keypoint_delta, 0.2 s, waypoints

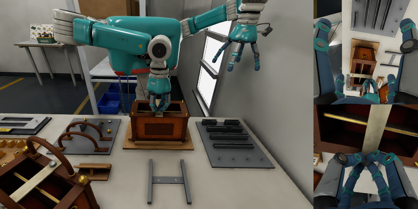R 13 300 461, 0 100 0, 84 0 -54, 11, tips 0 -11 123, 12 0 123, 0 13 123, -13 0 123. L 289 146 532, 0 100 0, 82 0 -57, 126, tips 0 72 124, 73 0 123, 0 -73 124, -73 0 123. Base. Camera 1306, 1 53 85, 100 -3 0

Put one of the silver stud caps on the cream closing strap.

R506504497509499494491499506t500509495i488500493m500486493r513500492 L500500500t500500500i500500501m500500500r501500500 B500500500
